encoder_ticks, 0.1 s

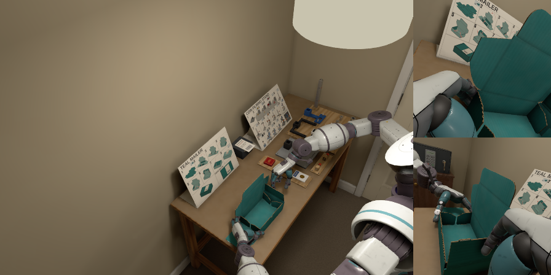R joints 84 50 -85 110 91 -37 -2, 604 -23 104, -19 30 -94, 55 82 15, 31, tips 21 23 153, 22 93 155, 8 54 93. L joints 36 67 -50 106 129 -11 -5, 603 239 24, 3 -85 -53, -100 -3 -1, 119, tips 22 16 151, 30 -133 150, 7 -133 153. Torso joints 511. Base. Camera 35 973 1493, 56 -49 -66, -71 -70 -8
3006,2617,1083,3296,3083,1632,2025,31,21,23,153,22,93,155,8,54,93,2457,2814,1482,3252,3510,1920,1988,119,22,16,151,30,-133,150,7,-133,153,511,0,0,2048

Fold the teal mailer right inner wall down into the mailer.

3028,2570,1083,3278,3089,1582,1946,31,21,23,154,22,94,155,8,55,93,2463,2816,1474,3252,3507,1923,1995,114,21,1,154,30,-124,153,6,-122,154,511,0,0,2048
